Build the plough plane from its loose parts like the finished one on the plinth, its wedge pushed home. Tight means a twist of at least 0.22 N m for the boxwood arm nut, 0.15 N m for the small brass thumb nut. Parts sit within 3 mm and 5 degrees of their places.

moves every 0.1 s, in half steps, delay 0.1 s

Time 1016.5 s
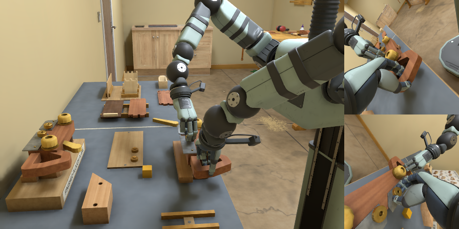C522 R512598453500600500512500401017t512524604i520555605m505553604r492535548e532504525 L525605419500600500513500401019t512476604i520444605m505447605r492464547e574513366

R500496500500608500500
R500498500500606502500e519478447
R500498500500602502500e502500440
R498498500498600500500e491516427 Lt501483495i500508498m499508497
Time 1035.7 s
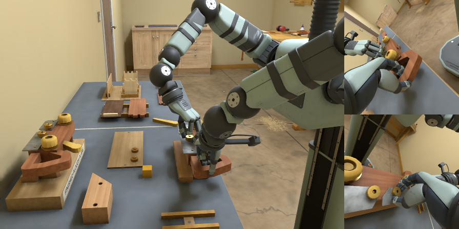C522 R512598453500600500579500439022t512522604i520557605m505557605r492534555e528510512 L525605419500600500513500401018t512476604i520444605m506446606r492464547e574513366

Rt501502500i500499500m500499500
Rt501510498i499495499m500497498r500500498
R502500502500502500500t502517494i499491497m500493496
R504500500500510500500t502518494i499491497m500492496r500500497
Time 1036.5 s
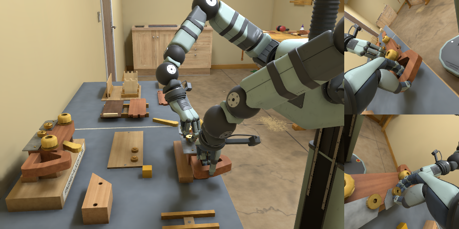C522 R512599453500600500551500414016t511525604i521555605m506552604r492534552e529508518 L525605419500600500513500401019t513476604i520444605m506447605r492464547e574513366

R502498502500594500500t506527488i497486495m499489495r500500498
R502498500500590500500r500500498
R502498500498574500500r500501498 Lt502482494
R502498500498554500500 Lt502479493i499508498m499509496
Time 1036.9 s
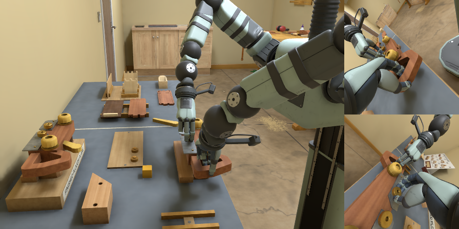C522 R512599453500600500487500401015t510525604i520555605m505552604r492534549e533503527 L525605419500600500513500401018t513477604i520444605m506447605r492464547e574513366

R502498498500530500500 Lt501482494i499507498
Lt501483495m499508497
Rt507527488r500501499 Li500506499
Lt502480493i500507498m499509496
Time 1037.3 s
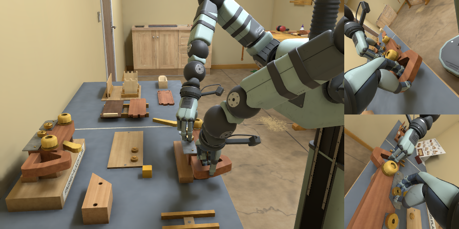C522 R512599453500600500468500405015t510525604i520555605m505552604r492535548e534501526 L525605419500600500513500401018t513477604i520444605m505447605r492464547e574513366

R502498500500504500500 Lt502477492i499509498m500510496
R502498500500524500500 Lt502476491
R502498498500540500500
R502498498500528502500
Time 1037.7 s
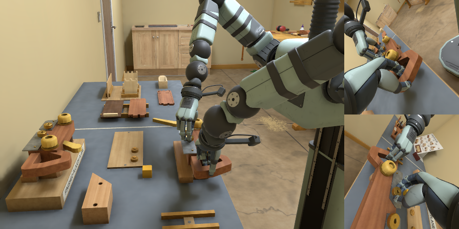C522 R512599453500600500457500410015t511525604i520555605m505552604r492536547e535500525 L525605419500600500513500401018t513477604i520445605m506447605r492464547e574513366

hold
R500498498498502500500
hold
R502498500500506500500
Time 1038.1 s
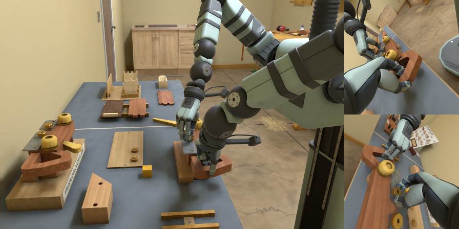C522 R512599453500600499449499414015t511525604i520555605m505552604r492536547e536499522 L525605419500600500513500401018t513477604i520445605m506447605r492464547e574513366

R502498498500524500500t508527488m500490495r500501500 Lt502477492
R502498498500540500500
R502498498500528500500
R502498498500510500500 Lt502478493
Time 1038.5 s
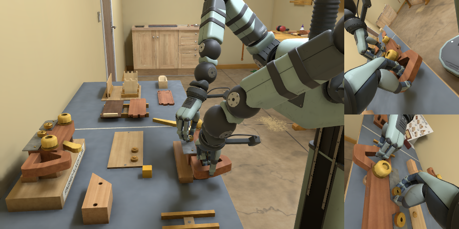C522 R512599453500600500434500425015t511525604i520555605m506552604r492536547e538497518 L525605419500600500513500401018t513477604i520445605m506447605r492464547e574513366

hold
hold
R502498498500524500500 Lt501480493i499507498m499509496
R502500498500542500500 Lm499508496
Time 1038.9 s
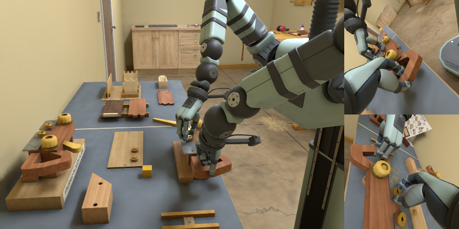C522 R512599453500600499431500428015t511525604i520555605m506552604r492536547e539496516 L525605419500600500513500401018t513477605i520445605m506448605r492464547e574513366

R502498498500532500500 Lt501481493i500506498
Rt509527488m499490496 Lt501479493
Lt502477492i499508498m499510496
Lt501478492i499508498m499509496
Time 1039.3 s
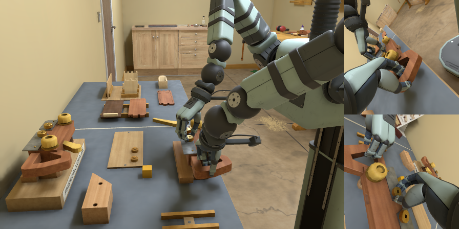C522 R512599453500600500419500441015t510526604i521555605m506552605r492536547e542494509 L525605419500600500513500401018t513477604i520445605m506447605r492464547e574513366

R500500500500504500500 Lt502476491i499509498m499510496
R500500500500516500500e503502482
R500500500500528500500t511527488i497485495
R502500500500522500500 Li499509497
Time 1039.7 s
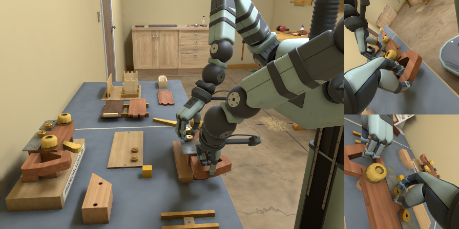C522 R512599453500600500415500448015t510526604i521555605m505552605r492536547e542494508 L525605419500600500513500401018t513477604i520445606m505447605r492464547e574513366

hold
R500500500 Lt501477492
hold
R500500500500504500500
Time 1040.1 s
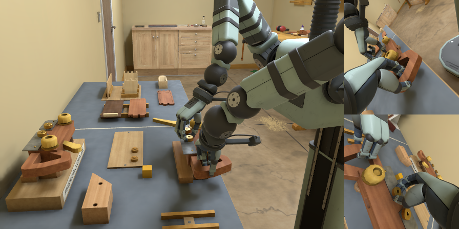C522 R512599453500600500411500454015t511525604i520555605m505552605r492536547e544494504 L525605419500600500513500401018t513477604i520445605m505448605r492464547e574513366

R502500500500516500500
R502500500500528500500
R502500500500522500500
Rt512528487
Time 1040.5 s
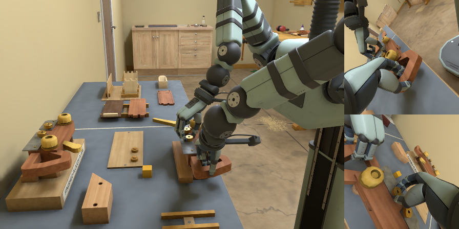C522 R512598453500600500406500465015t511525604i520555605m505552605r492536547e546493501 L525605419500600500513500401018t513477604i520445605m505448605r492464547e574513366

R500500500
hold
R500500500500504500500
R500500500500516500500
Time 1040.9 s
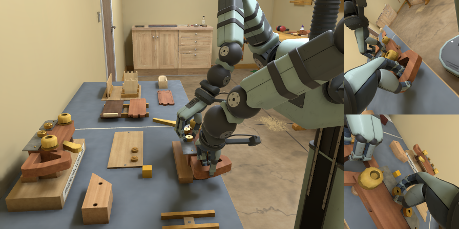C522 R512598453500600499406499467015t511525604i520555605m505552605r492536547e546493499 L525605419500600500514500401018t513477604i520445605m505448605r492464547e574513366

R500500500500528500500 Lt501478492i499508498m499509496
R500500500500522500500
hold
Lt502477491
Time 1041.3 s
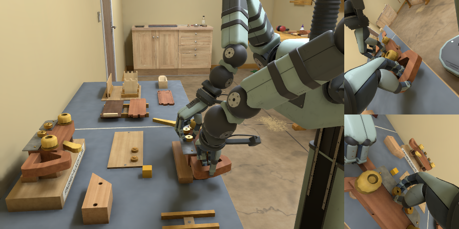C522 R512598453500600499402499479015t511525604i520555605m505552605r492536547e548494495 L525605419500600500513500401018t513477604i520445605m505448605r492464547e574513366

hold
R502500500500504500500
R502500500500514500500
R500500500500522500500
R500500500500516500500
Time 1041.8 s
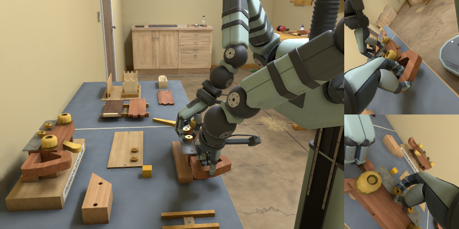C522 R512598453499600499401499483015t511525604i520555605m505552605r492536547e549494494 L525605419500600500513500401018t513477604i520445605m505448605r492464547e574513366

hold
Rt514528487i497484494
hold
R502500500500504498500
R502500500500514498500
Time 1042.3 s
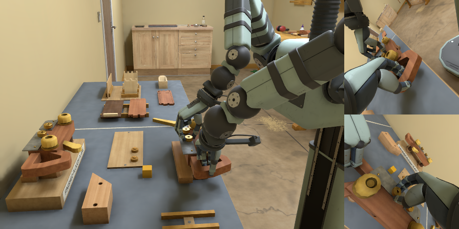C522 R512598453499600499401499489015t510526604i521555605m505552605r492536547e550494492 L525605419500600500513500401018t513477604i520444605m505447605r492464547e574513366

R500500500500522500500
R500500500500518500500
hold
Rt513527487i497483494m499495498
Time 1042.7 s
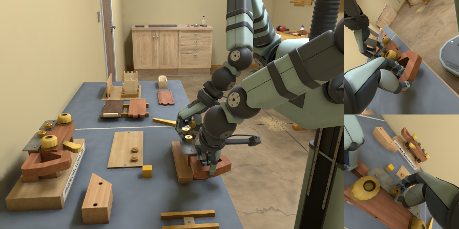C522 R512598454500600500400500500013t512526604i520555605m505549604r492536547e551494489 L525605419500600500514500401018t513477604i520445605m505448605r492464547e574513366

hold
hold
Ri497481493m500497499 Lt500476491i499509497
R502500498500502500500
R502500498500512500500
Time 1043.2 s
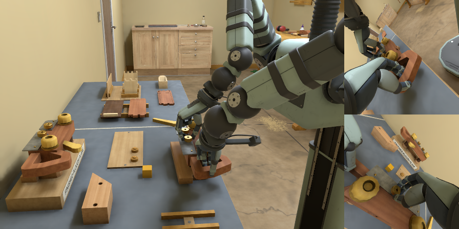C522 R512599454500600500400500501012t513527603i520556605m504547603r492536547e551495489 L525605419500600500514500401018t513477604i520445605m505448605r492464547e574513366

R502500498498520500500
R502500496498516500500t512525488m500500499
hold
Rt512523489m500502501
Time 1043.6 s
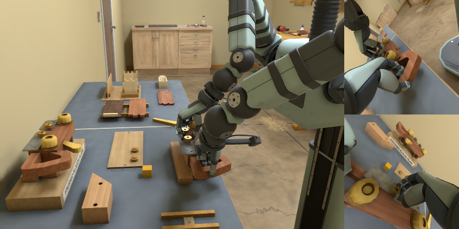C522 R512599454499600499401499510011t513528603i521557606m504546603r492536547e552495487 L525605419500600500514500401018t513477604i520445605m505448605r492464547e574513366

hold
Rt509519492i497484494m500500501 Lt500482494i500506498m500507497
R502500498500500498500t503506498i499495498m500499499 Lt500494498i500502499m500502499
Rt500499500i500501500m500500499 L502498506500500500500t500501500i500499500m500499500
hold
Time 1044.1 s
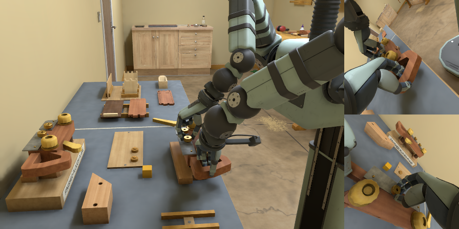C522 R512599453499600499401500511012t511528603i521558605m504547603r492536547e552495487 L525605419500600500514500401020t513479604i520445605m505448605r492464547e574513366

R502498500500498500500t501499500m500501500 L502498504500498500500i500499500m500499500
Rt502499500i500501500m500502500 Lt500499500i500498500m500498500
Rt502497500i500502500m500504500 L502496502t500501499i500496500m500496500
R502498500500498500500t502492501i499506500m500511501r500499502 L502488502t500504499i500493500m500491500r500501502
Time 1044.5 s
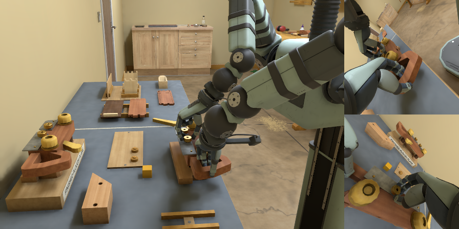C522 R512598453499600500400499510016t512526603i521560606m504549603r492536547e552495487 L525605419500600500515500401024t513481605i520443605m505446605r492464547e574513366

Rt501489501i499508500m501516502r500499504 L502476502t500508499i500491500m500489500r500502505
R502490502i499504500m501514502r500499504 L502458502500502500500t500508500i500492500m500490500r500502506
R502482504t500495501i500500499m501506501r500499505 L502442504500506500500t500505500r500501505
R499470512500496500500r500499504 L502430506500514500500r500501504
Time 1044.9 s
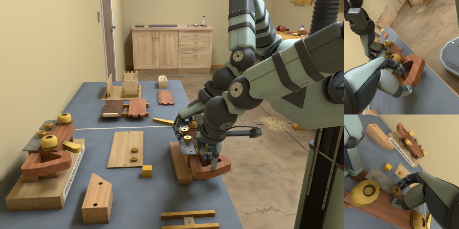C522 R512597453499600500400500509037t513515604i520566606m505565605r492535551e552495487 L525598419500600500513500401042t513489604i520433605m505434605r492466552e576511366

R497464524500492500500i500498500m500499500r500499503 L501430508500522500500
R491462544500484500500r500499502 L501444510500520500500t500500501r500500502
R488468563500476500500 L499462508500514500500
R483478581500470500500 L500480506500508500500
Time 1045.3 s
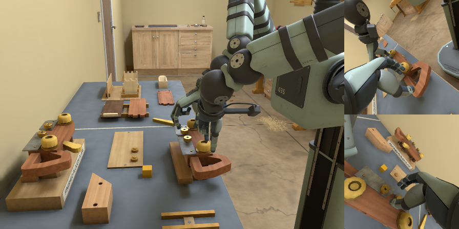C522 R511590459500600500400500500037t513514605i520564605m505564605r492534555e553490496 L525585421500600500500500400045t513490604i520432605m505433605r492466555e580505368

R480486593500466500500e475494637 Lt500499500
R480490597500462500500
R480490599500462500500
R482490599500462500500
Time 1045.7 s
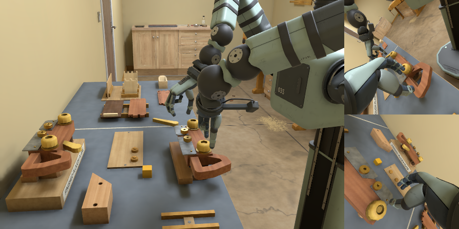C522 R506587479500600499403500474037t513514605i520564606m505564605r492533555e550488524 L525584421500600500498500400044t513489605i520432605m505433605r492466556e580504369

R482488599500462500500
R482488599502460500500 L504498500
R480490597502462502500
R483492585502466502500e540572601
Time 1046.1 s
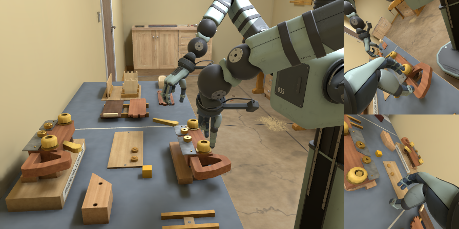C522 R502585500500600499415500448037t513514605i520564606m505564605r492533555e556498560 L525584421500600500498500400044t513489605i520432605m505433605r492466556e580504369

R486492569502470500500e525590588
R491494550502478500500e510590567
R494496534500486500500e503568540
R499496518e501534516
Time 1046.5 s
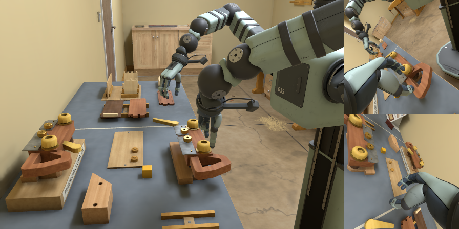C522 R499584514500600499426499432037t513514605i520564606m505564605r492533555e562517579 L525584421500600500498500400044t513489605i520432605m505433605r492466556e580504369

R502498504502498500500e498508504
hold
R502498498
hold
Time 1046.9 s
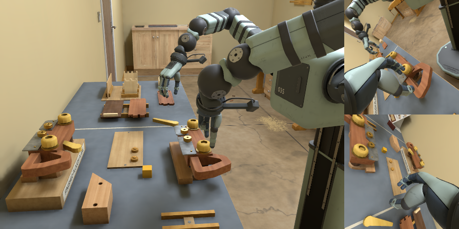C522 R499584515500600499428500431037t513514605i520564606m505564605r492533555e563521582 L525584421500600500498500400044t513489605i520432605m505433605r492466556e580504369

hold
R504498498
R504498496
hold
hold
